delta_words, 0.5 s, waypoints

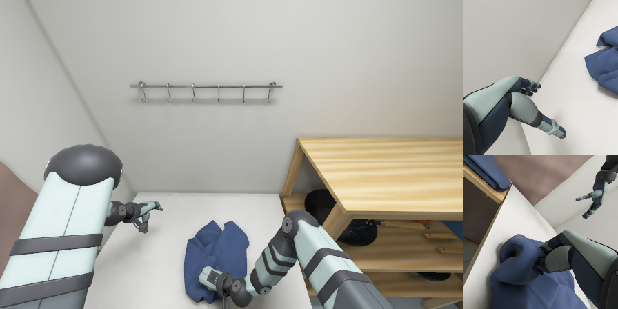R -108 755 201, -29 94 17, -84 -34 43, 0, tips 12 31 105, 18 43 106, 3 43 107, -10 39 103. L -319 582 359, 0 100 -1, -20 -1 -98, 81, tips 13 10 103, 18 -89 104, 3 -89 105, -11 -90 102. Base. Head 0 35. Camera 805, 0 58 81, 100 0 0

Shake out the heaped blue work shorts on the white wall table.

R right 1 away 1t507543470i496472483m502483490r500500500 L left 1 away 1 B500500500 E500547
